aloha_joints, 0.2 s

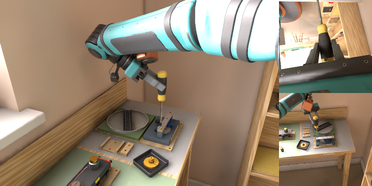R joints 29 12 91 -39 113 130, 513 -405 232, -77 -24 -60, 30 -95 0, 33. Camera 338 214 494, 34 -84 -42, -93 -37 -1
[0.514, 0.209, 1.592, -0.689, 1.977, 2.261, 0.30]

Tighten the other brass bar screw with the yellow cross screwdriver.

[0.513, 0.206, 1.595, -0.698, 1.969, 2.247, 0.00]
